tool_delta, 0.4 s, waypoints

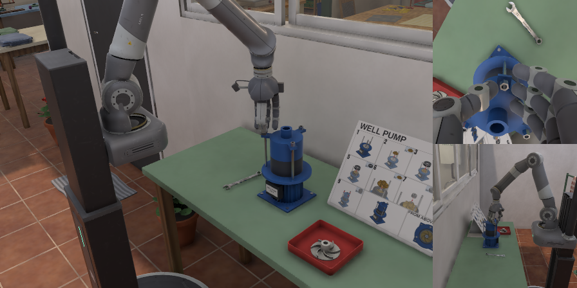R 115 621 1333, 1 100 0, 27 0 96, 19, tips 0 -22 176, 30 20 178, 0 20 178, -30 19 178. Camera 891, -4 45 89, 100 8 0

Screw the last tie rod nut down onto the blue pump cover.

R500500503500501402501t500500500i500499499m500500500r500500500
